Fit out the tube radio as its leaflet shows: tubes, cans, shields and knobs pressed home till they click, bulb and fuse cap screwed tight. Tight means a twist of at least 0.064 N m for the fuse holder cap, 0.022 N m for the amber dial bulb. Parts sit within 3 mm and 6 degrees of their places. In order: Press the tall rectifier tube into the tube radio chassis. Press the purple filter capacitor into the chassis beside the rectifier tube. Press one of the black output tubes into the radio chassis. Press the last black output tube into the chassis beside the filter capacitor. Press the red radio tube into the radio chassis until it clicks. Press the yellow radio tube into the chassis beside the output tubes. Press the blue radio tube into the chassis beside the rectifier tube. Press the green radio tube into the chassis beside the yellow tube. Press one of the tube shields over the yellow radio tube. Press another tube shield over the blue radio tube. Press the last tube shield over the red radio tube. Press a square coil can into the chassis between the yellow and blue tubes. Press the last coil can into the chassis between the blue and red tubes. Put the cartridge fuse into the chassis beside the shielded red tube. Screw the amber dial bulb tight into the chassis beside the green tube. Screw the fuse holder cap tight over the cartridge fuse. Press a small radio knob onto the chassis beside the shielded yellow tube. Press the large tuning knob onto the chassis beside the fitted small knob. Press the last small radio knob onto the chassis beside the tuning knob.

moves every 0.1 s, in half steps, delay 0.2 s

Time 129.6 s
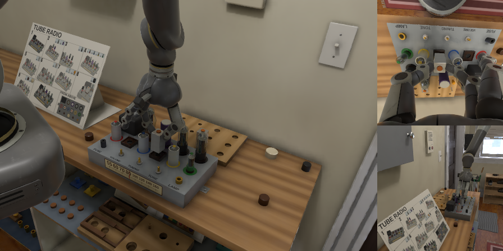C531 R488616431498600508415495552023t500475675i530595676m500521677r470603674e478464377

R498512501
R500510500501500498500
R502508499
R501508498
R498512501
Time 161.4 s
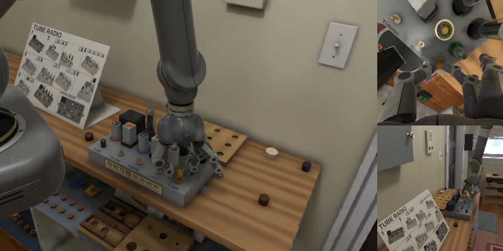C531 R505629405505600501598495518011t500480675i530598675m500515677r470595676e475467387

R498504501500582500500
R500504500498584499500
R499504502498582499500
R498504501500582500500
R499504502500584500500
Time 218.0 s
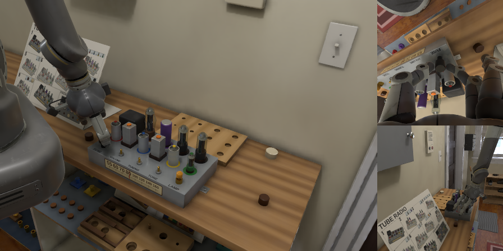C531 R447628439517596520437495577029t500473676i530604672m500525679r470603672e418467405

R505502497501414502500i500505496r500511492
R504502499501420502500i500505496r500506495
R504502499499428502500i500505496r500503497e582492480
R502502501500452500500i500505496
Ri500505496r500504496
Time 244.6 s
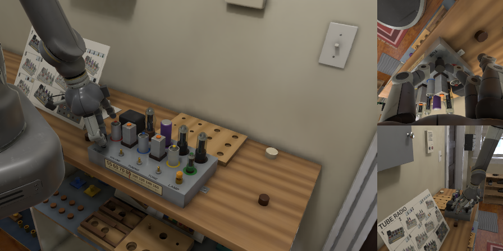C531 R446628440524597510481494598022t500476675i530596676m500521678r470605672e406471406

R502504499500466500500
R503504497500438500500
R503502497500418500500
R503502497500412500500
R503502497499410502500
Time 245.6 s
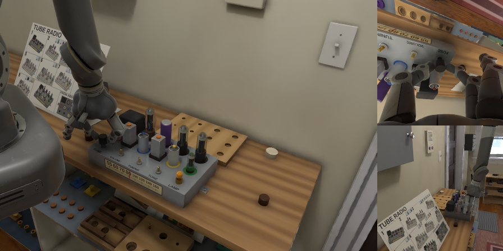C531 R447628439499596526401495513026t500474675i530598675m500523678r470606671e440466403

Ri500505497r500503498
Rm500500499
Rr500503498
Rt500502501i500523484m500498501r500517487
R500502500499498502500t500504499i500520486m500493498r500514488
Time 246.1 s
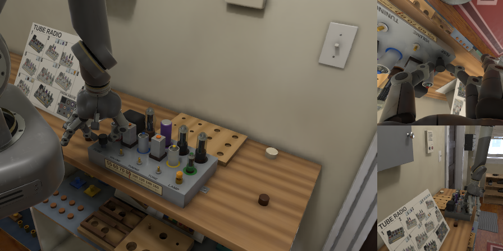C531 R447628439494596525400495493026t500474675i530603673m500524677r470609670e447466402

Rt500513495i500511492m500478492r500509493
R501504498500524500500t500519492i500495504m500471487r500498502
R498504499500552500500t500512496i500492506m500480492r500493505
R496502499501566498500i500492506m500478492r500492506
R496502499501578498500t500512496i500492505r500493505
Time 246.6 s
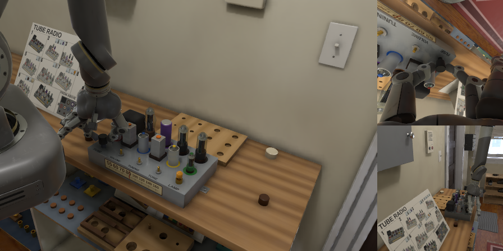C531 R447628439497597526401494512020t500478674i530615665m500521677r470616664e442466403

R498502501500590500500i500492505r500492505
R498502501498594499500t500512496i500492505m500480492
R498502501499592498500t500511497i500492505m500481493r500494503
R499502504501592498500t500510497i500492504m500482493r500494503
R499502504501586498500t500509497i500494503m500482494r500494503
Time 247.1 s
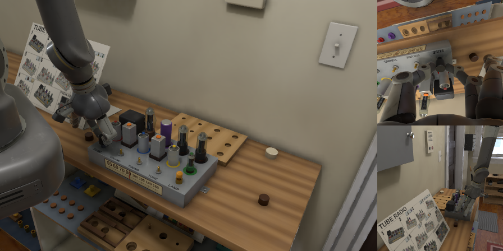C531 R447628439517597519443494582020t500478675i530604672m500521677r470605671e418468405

R499502502501550498500t500509497i500496502m500484494r500494503
R501502502501516498500t500508497i500496502m500485495r500494503
R502504501t500508497m500487495r500495502
Rt500507498m500488496
Rt500505498m500491497
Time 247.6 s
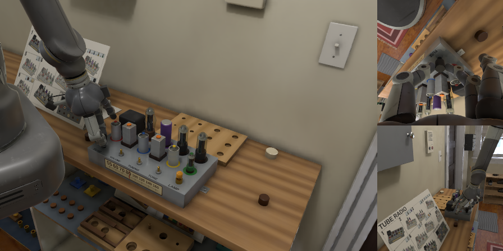C531 R447628440524596510481494598021t500477675i530596676m500521677r470596676e406471406

R502502501500500500500t500502499i500501500m500497499r500501500
Rt500499500m500501500r500502499
R502504499500492500500t500498500m500502500
R502504499500476500500t500498500m500502500
R502502499500450500500r500501500
R501502496500424500500
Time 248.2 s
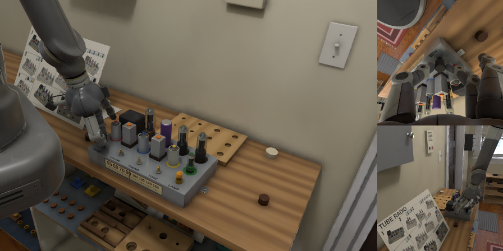C531 R447628440524596511476494597025t500475675i530597676m500523677r470597675e408471406

R503502497500414500500i500508495m500501500r500508496
R503502497499412502500t500499500i500518489r500517490
R503502497499412502500i500518488m500501500
R504502499499412502500i500515490r500514490
R504502499499418502500i500511492r500510492
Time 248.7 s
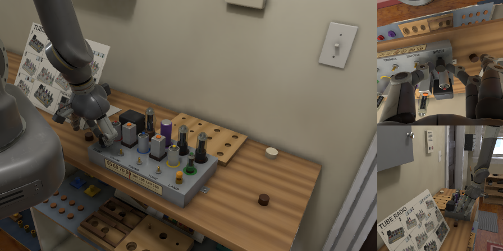C531 R447628439510597524417495555027t500474675i530607670m500524678r470608670e429467405

R504502499501426502500t500499501i500509493r500509493
R502502499501446502500i500506495m500501501r500507494
R502502501502476501500i500504497r500505496
R500502500500494500500
hold
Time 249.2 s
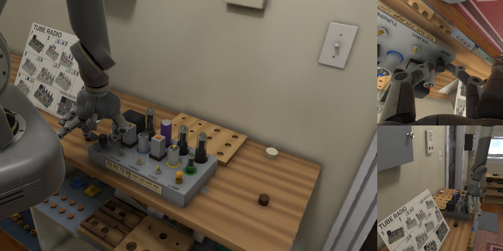C531 R448628439494596526400495493030t500472676i530623658m500526678r470623658e447466402

hold
R502504501
R500504500t500503499m500495499
R498504499500498500500t500511497i500497502m500484495r500495504
R499504498500512500500t500505499i500499500m500494498r500499500
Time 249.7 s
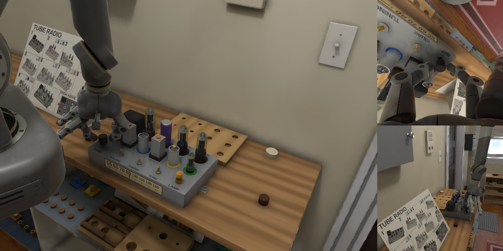C531 R448628439493596525400495493030t500472676i530624657m500526678r470625657e448466402

R499502498500540500500t500511496i500496503m500484494r500495504
R498502499500560500500i500492506m500483494r500492506
R498502499500572500500t500510497r500492506
R498502499500584500500t500509497i500492506r500492506
R498502501501590498500t500508498i500492505m500485495r500492505
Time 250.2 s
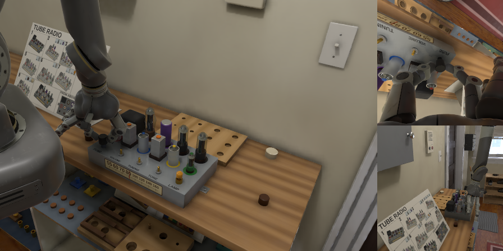C531 R447629439501596526404494526020t500478675i530618662m500521677r470618662e435466404

R498502501499592498500t500507498i500492505m500485495r500492505
R497502503499592498500t500506498i500492505m500486495r500492505
R499502504501592498500i500492505m500487496r500492504
R499502504501570498500t500505498i500493504m500488496r500493504
R499502502500532500500i500493504m500489497r500493504
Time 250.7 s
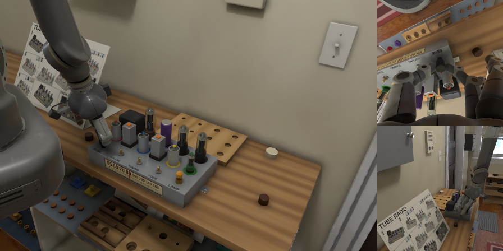C531 R447629439521597515458495591020t500478675i530607670m500521677r470606670e410470406

R502502501i500493504
Ri500494503m500490497r500495503
Rt500506499i500495503r500495503
R502502501501500498500t500503499i500499500m500495498r500499501
Rt500501500i500503498m500499500r500502499
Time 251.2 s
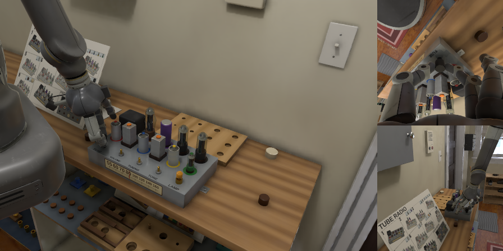C531 R447629440524597510481494598021t500477675i530597675m500521678r470598675e407471406

R502502499500496500500t500499500m500502500
R502502499500486500500t500497500m500503500
R502502499500464500500
R501504496500436500500
R503504497500418500500i500505498m500501500r500505497
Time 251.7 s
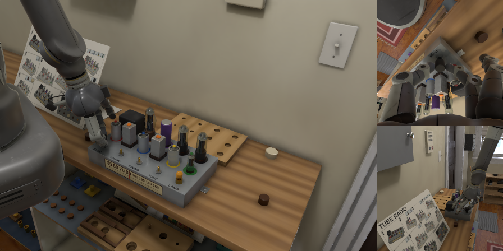C531 R447628440523596512473494596025t500475676i530599674m500523678r470599674e409470406

R503502497500412500500i500512493m500501500r500513493
R503502497499410502500i500516490m500501500r500515491
R502502499499410502500t500499500i500516490m500501500r500514491
R504502499499416502500i500512492r500512491
R502502499499424502500i500508494r500510492
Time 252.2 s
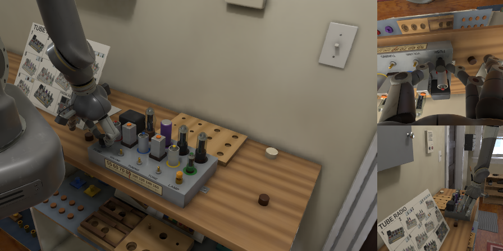C531 R447629439508597525412495548028t500473675i530611667m500525678r470611667e432467405

R502502499501432502500i500505496r500508494
R504502501501460502500i500504496
Rr500502498
R498502499500498500500
R498502499500500500500i500505496r500500499
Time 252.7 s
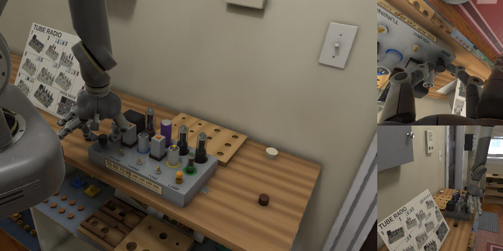C531 R448628439493596526400495493029t500473676i530623658m500525678r470624657e449467402

Rt500503500i500505496m500496500r500503497
R501504498500500500500t500503499m500495498r500504496
R499504498500502500500t500512496i500499500m500481493r500502498
R496504499500526500500t500521492i500494505m500467485r500498501
R498504499500552500500t500523491i500493506m500465483r500495504
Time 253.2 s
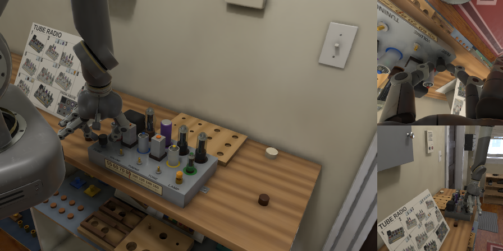C531 R448628439493596526400495493025t500475675i530624658m500523677r470619662e448467402

R498502499500564500500t500518493i500492506m500470487r500494504
R498502499500576500500t500517494i500492506m500473488r500496503
R498502499500588500500t500515495i500492506m500475490r500497502
R498502501499592498500t500513495i500492505m500476490
R498502501499592498500t500512496i500492505m500478491
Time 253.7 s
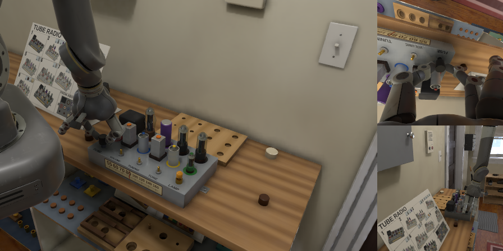C531 R447629439509596525417494556019t500478674i530612667m500521677r470608671e429467405

R499502504501592498500t500510496i500493504m500480492
R499502504501586498500t500509497i500492504m500481493
R499502502500552500500m500482494r500502498
R501502502500516500500t500509497i500494503m500483494
Rt500509497i500494503m500484494
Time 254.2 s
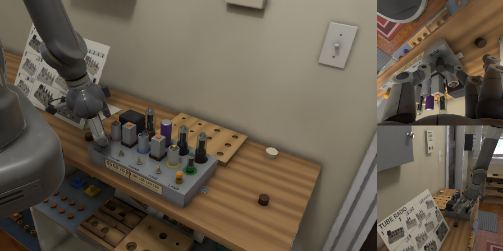C531 R446629440524597511480494598020t500477675i530601674m500520677r470605672e407471406

Rt500508497m500485494
Rt500506498i500497501m500489496r500505497
R502502501500502500500t500502499i500501499m500496499r500502499
R502502499t500499500i500503498m500501500r500501500
R502502499501492498500t500498500m500502500
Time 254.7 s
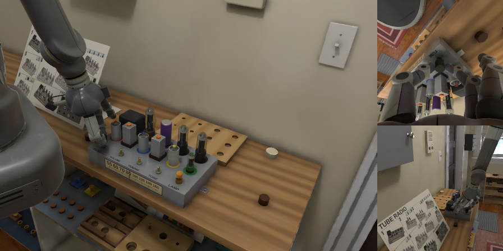C531 R447629440524597510480494598020t500477675i530595676m500520677r470603674e406471406

R502504499500476500500
R502504499500450500500i500501500r500499500
R503502497500424500500t500499500i500506498m500501500r500504498
R501502496500414500500i500505498r500505497
R503502497500412500500
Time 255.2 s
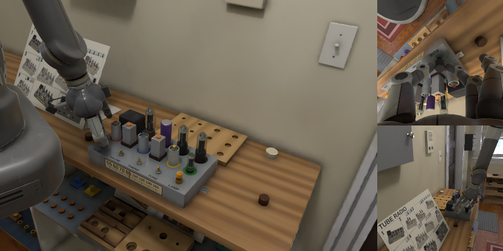C531 R447629440521596516455495589025t500475675i530599674m500523677r470602674e415469406

R503502497499410502500r500501499
R502502499499412502500
R504502499501420502500r500499501
R502502499501426502500r500501500
R502502499499444502500i500510494m500501500r500509494
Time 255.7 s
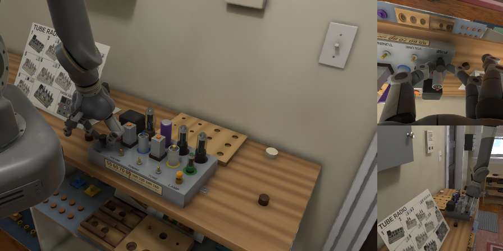C531 R447629439502597526403495525027t500474675i530603672m500524677r470606671e439467404

Rt500499501i500515490r500510493
R499502502500496500500i500515490m500501501r500508495
R500502500500500500500i500509493r500507495
Rt500499500i500506495r500507494
Ri500505496r500509493
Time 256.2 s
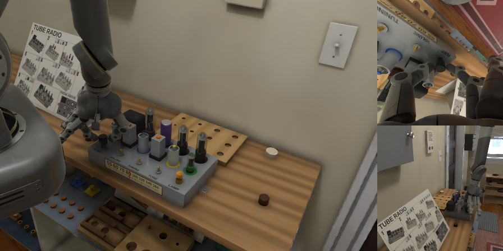C531 R447628439493597525400495493029t500473676i530618663m500525678r470614666e448467402

R498504499t500505500i500506495m500495500r500507493
R496504499500498500500t500505500r500505496
R498504499500500500500m500494500
R500504500500510500500t500502500m500500499
R498504499500530500500t500503498i500499501m500492497r500498502
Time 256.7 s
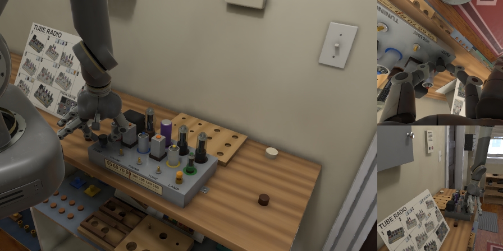C531 R447629439493597525400495492024t500476676i530625657m500522679r470624657e449467402

R498502499500554500500t500508497i500495504m500486494r500495505
R498502501500566500500t500511496i500491508m500480493r500492507
R498502499501570498500m500482494r500491508
R498502499501572498500i500492506r500490507
R498502501501572498500i500492506r500492506
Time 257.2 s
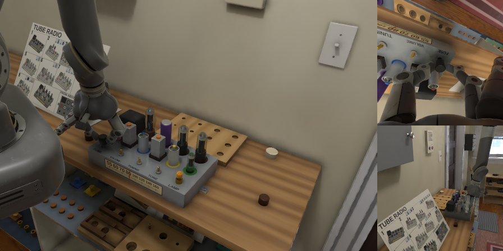C531 R447629439503597526406494535020t500477675i530619662m500521677r470619662e433467405

R499502502500572500500i500492506r500493505
R499502502500572500500i500492505r500492505
R496502499498570499500r500496503
R496502499499570498500i500498501r500497501
R498502501499556498500i500496502r500498501
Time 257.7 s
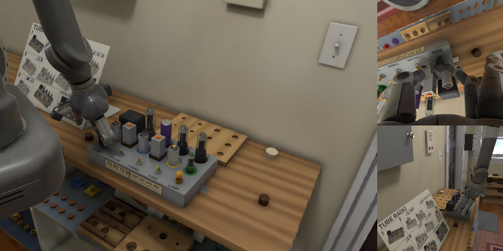C531 R447629440519597518450494587020t500477675i530607670m500520678r470606671e414469406

R498500499500526500500i500495503r500501499
hold
R498502499i500495502m500484494
hold
Rt500505498i500499500m500492497r500502499
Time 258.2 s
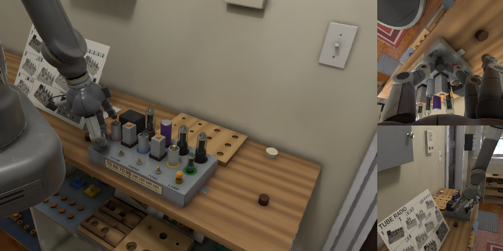C531 R447629440524597511481494598020t500477676i530601674m500520678r470603673e406471406

R498502499500502500500t500501500i500503499m500500501r500499501
R498502499500500500500t500498500m500502500
R498502499498492499500t500497500m500503500
R501502498498470499500t500497499m500503499
R501502496500438500500t500498500i500501499r500502499
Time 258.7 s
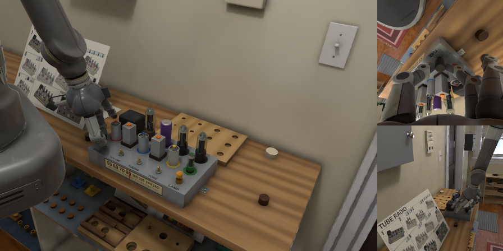C531 R447629440524597510479495598024t500475676i530602673m500523678r470602674e406471406

R503502495500420500500i500505497m500502500r500506497
R505502497502414501500i500514491r500511493
R502502499501434502500t500499500i500515490r500516489
R500502500499468502500i500513490r500515489
Ri500509493r500509493
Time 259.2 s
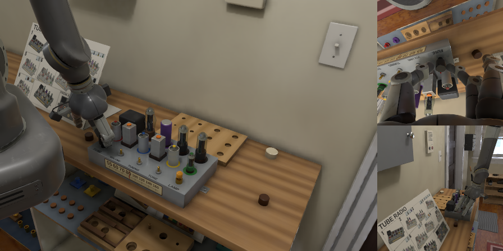C531 R447629439514596522427495568029t500473676i530610669m500525678r470609670e424467405

Ri500506495r500506495
Ri500505496r500504496
Ri500503497r500504497
Rr500503497
R502500501r500504496
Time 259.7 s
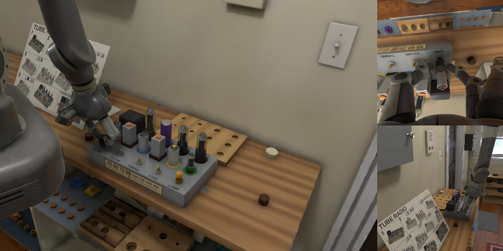C531 R447629439512597523422495562029t500472676i530622659m500525678r470621660e425467405

Rr500502498
hold
hold
Rt500504500m500496500
hold
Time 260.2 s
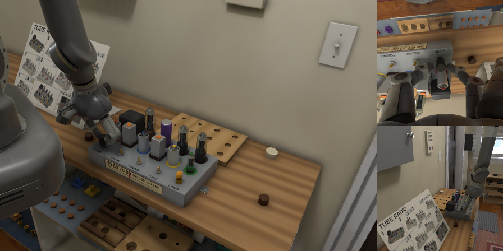C531 R447628439512597523422495562029t500472676i530624657m500525678r470625657e426467405

R500502500500502500500t500504500m500496500
R500502500500512500500t500504500m500501500
R500504500500542500500t500504500m500501500
R498504501500572500500t500504500
R495502503501586498500t500499500m500498499
R495502503501582498500t500503499i500498502m500492498r500498502
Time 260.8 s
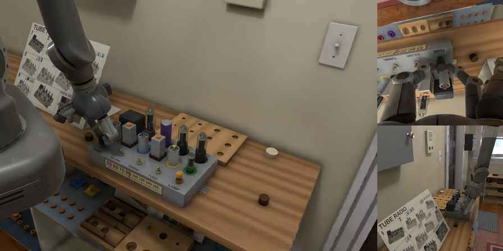C531 R448629439516597520438494578024t500478676i530624657m500524678r470624657e418468406

R497502503500550500500t500508497i500493506m500485495r500493506
R499502502500518500500t500512496m500482494
Ri500492506m500485494r500492506
Rt500513496i500492506m500485495r500492506
Ri500492506r500492506
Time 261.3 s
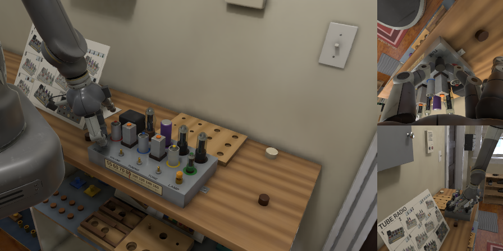C531 R447629440524597510482494598020t500478676i530619662m500521677r470619662e406471406

Ri500492505r500492505
Rt500512496i500492505r500492505
Ri500492505m500484494r500492505
Rt500509497i500495503m500488496r500495503
R499500502500502500500t500503499i500501499m500496499r500501500
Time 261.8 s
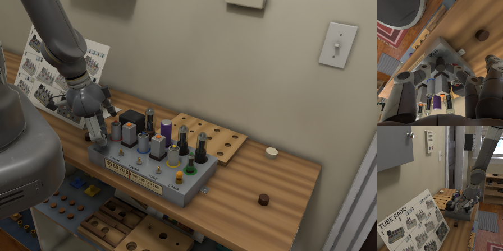C531 R447629439524597510481494598020t500478676i530607670m500521678r470607670e406471406

Rt500499500i500505497m500501500r500505497
R500502500500494500500t500498500m500502500
R500502500500480500500t500497500m500504500
R501502498500452500500r500501499
R503502497500424500500m500502500
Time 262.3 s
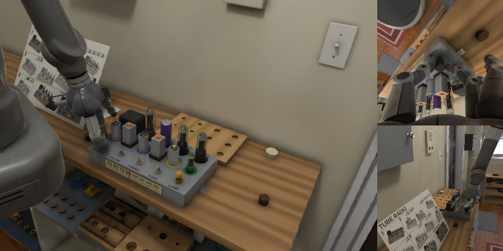C531 R447629440524597511478495597024t500476676i530608669m500523678r470608669e407471406

R505502495500412500500t500498499i500502499r500502499
R503502495499410502500i500508494r500509494
R503502497501408502500i500511492r500512491
R504502499501414502500t500499500i500512491r500511491
R502502499499448502500i500509493r500508493
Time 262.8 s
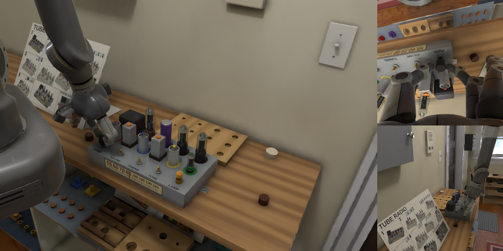C531 R447628439508596525412495548029t500473676i530615665m500525678r470616664e430467405

Rr500505496
Ri500502498
Rr500501499
R501504498502500501500t500504500m500496500
Rt500505500
